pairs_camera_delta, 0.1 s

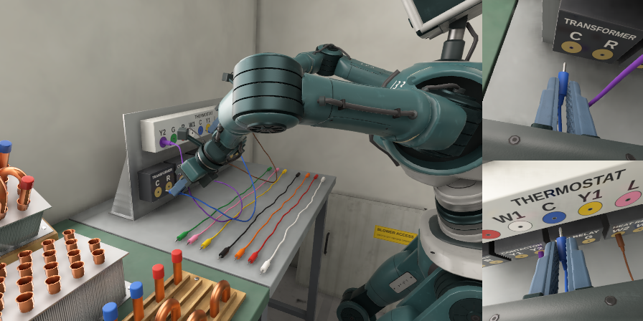R -82 -98 942, -63 58 51, 46 -25 85, 11. L -160 73 783, -64 58 50, 44 -25 86, 10. Base. Camera 1253, 2 -95 -30

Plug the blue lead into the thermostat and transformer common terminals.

R: position x=-6 y=+2 z=+1 rotation rx=+0.2 ry=-0.9 rz=-0.3 grip=-11 | L: position x=-13 y=+9 z=+12 rotation rx=+0.3 ry=+0.8 rz=+0.7 grip=-10 | base forward=+0 left=+0 turn_left=+0.0
